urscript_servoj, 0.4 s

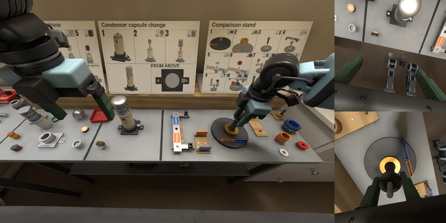R joints 138 55 -106 110 -83 83 -29, 495 -281 108, 0 1 -100, -99 14 0, 41. L joints 152 50 -90 124 -62 97 -104, 383 200 262, 0 0 -100, 0 -100 0, 110. Torso joints 327. Base. Head 1 49. Camera 218 2 464, 66 1 -75, 2 -100 0
servoj([2.4004, 0.9615, -1.8541, 1.9145, -1.4511, 1.4505, -0.5059]) # right
rq_move(160) # right
servoj([2.6467, 0.8716, -1.5721, 2.1649, -1.0767, 1.7003, -1.8156]) # left
rq_move(0) # left
set_torso([0.327])
set_base([0.000, 0.000, 0.0000])
set_head([0.0184, 0.8511])

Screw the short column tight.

servoj([2.4266, 0.9649, -1.8847, 1.9221, -1.4494, 1.4363, 0.4437]) # right
rq_move(173) # right
servoj([2.6482, 0.8705, -1.5713, 2.1653, -1.0752, 1.7008, -1.8138]) # left
set_base([0.000, 0.000, -0.0001])
set_head([0.0209, 0.8498])
